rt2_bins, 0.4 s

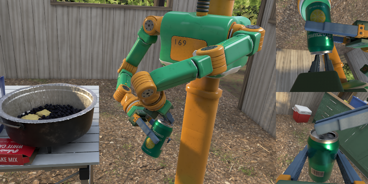R 322 34 78, 21 90 -37, 92 -6 38, 64. L 290 35 142, -72 -3 -69, -12 -98 17, 12. Camera 925 361 508, -76 -54 -37, -60 80 5

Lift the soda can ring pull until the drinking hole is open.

0 130 128 129 127 120 129 80 128 128 128 128 128 128 255
